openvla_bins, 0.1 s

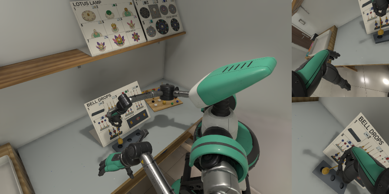R -174 175 1019, 12 86 49, -79 -21 57, 0, tips 17 37 106, 20 52 108, 7 44 67, -10 42 59, -22 41 54. L -113 307 706, 0 83 56, 95 17 -26, 96, tips 15 12 123, 21 -106 124, 4 -106 125, -13 -107 122, -28 -104 102. Base. Camera 883, 0 -83 -56

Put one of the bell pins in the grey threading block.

127 132 129 128 128 128 1 128 128 128 128 128 128 128 128 128 128 128 128 128 128 128 128 128 128 128 128 128 255 128 128 128 128 128 128 128 128 128 128 128 128 128 128 128 128 128 128
